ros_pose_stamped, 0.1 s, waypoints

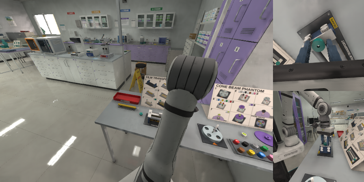R 256 -388 94, 1 -1 -100, -27 96 -1, 35. Base. Camera 0 105 638, 72 -42 -55, -51 -86 0
pose: {position: {x: 0.2558, y: -0.3883, z: 0.0936}, orientation: {x: -0.135, y: 0.991, z: -0.003, w: 0.003}}
gripper: {position: 0.0349}
base: {forward: 0.0000, left: 0.0000, turn_left: 0.000}

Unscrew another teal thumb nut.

pose: {position: {x: 0.2553, y: -0.3888, z: 0.0936}, orientation: {x: 0.209, y: 0.978, z: -0.002, w: 0.001}}
